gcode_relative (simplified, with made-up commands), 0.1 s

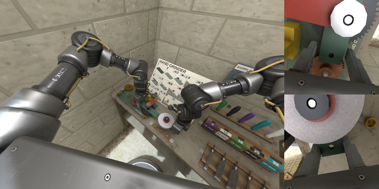R 374 -135 60, 0 0 -100, 86 -51 0, 40. L 518 104 59, 1 -1 -100, -86 51 -1, 52. Base. Camera 127 16 622, 64 14 -76, 21 -98 0

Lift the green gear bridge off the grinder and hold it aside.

T1 G91 G1 X0.0 Y0.0 Z0.0 A0.0 B0.0 C0.0 S29.9
T2 G91 G1 X1.1 Y2.5 Z7.2 A0.0 B0.3 C0.5 S51.8
